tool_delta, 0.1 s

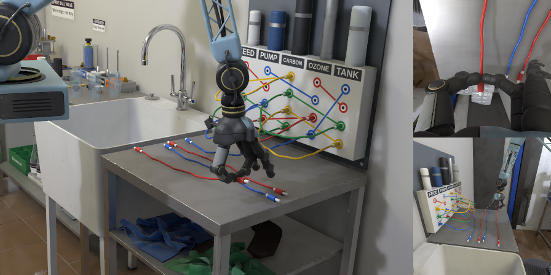R 101 524 1307, 10 100 2, 75 -8 66, 0, tips 0 -14 157, 30 105 172, 0 9 160, -30 100 175. Base. Camera 1436, 1 30 95, 100 -5 0

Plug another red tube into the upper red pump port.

R499518459500496495500t500510494i500502498m500484490r500500500 B500500500
